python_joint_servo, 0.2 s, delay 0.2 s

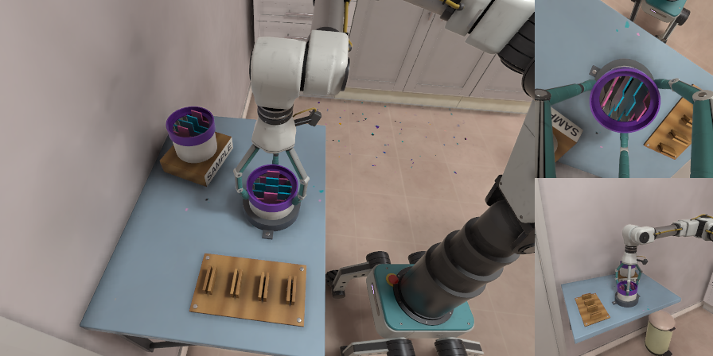R joints 106 36 -101 118 96 -82 -2, 526 -75 81, 1 1 -100, 13 99 1, 106, tips 0 -57 198, 52 31 199, -52 30 200. Torso joints 307. Base. Camera 541 330 623, -1 -62 -79, -100 0 1
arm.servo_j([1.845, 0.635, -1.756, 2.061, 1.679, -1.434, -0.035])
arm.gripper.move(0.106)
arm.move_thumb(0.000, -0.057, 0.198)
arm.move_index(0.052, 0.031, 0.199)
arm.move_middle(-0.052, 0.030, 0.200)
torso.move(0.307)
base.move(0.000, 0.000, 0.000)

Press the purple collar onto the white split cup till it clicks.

arm.servo_j([1.845, 0.637, -1.757, 2.061, 1.678, -1.433, -0.037])
arm.gripper.move(0.111)
arm.move_thumb(0.000, -0.061, 0.198)
arm.move_index(0.055, 0.033, 0.200)
arm.move_middle(-0.054, 0.032, 0.200)
